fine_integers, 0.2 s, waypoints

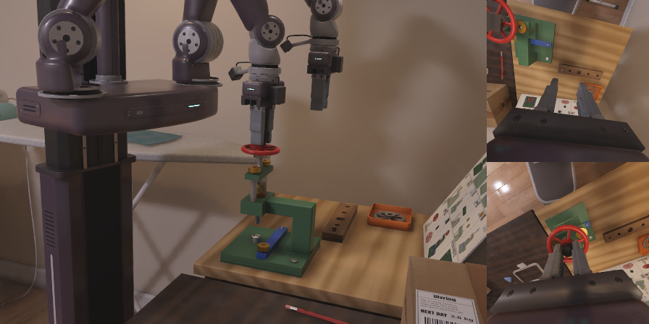R 328 86 262, 0 0 -100, -1 100 0, 21. L 368 272 325, 0 0 -100, -26 97 0, 38. Base. Camera 906 -805 469, -56 80 -24, 81 58 4
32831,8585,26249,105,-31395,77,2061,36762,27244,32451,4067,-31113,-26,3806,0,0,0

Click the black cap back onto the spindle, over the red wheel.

32783,8625,25802,110,-31335,120,0,36908,27305,32407,4064,-31092,-19,3806,-15,-15,0
